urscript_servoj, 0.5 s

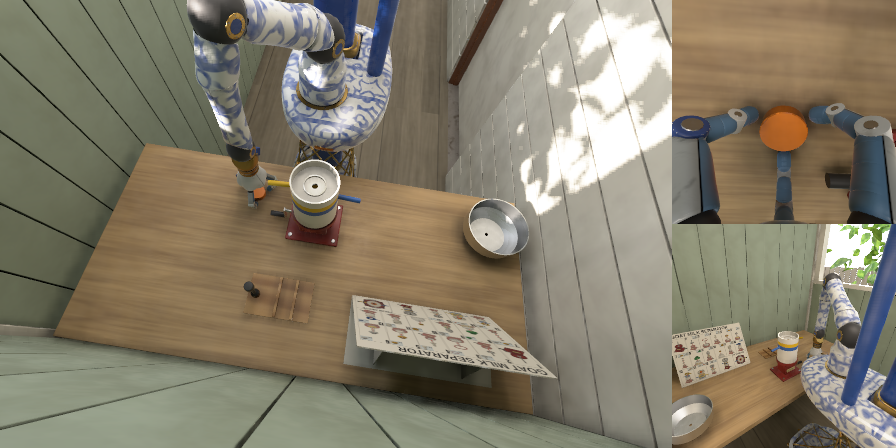R joints 31 50 1 128 -19 2 -76, 342 -165 10, 0 0 -100, 43 90 0, 64, tips 0 -40 142, 34 20 142, -35 20 141. Torso joints 574. Base. Camera 800 120 942, -39 -1 -92, -16 98 6
servoj([0.5478, 0.8694, 0.0186, 2.2384, -0.3377, 0.0420, -1.3278])
rq_move(141)
set_thumb([0.000, -0.040, 0.142])
set_index([0.034, 0.020, 0.142])
set_middle([-0.035, 0.020, 0.141])
set_torso([0.574])
set_base([0.000, 0.000, 0.0000])

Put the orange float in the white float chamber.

servoj([0.5450, 0.8699, 0.0166, 2.2393, -0.3367, 0.0386, -1.3266])
rq_move(162)
set_thumb([0.000, -0.035, 0.135])
set_index([0.029, 0.016, 0.134])
set_middle([-0.029, 0.017, 0.134])
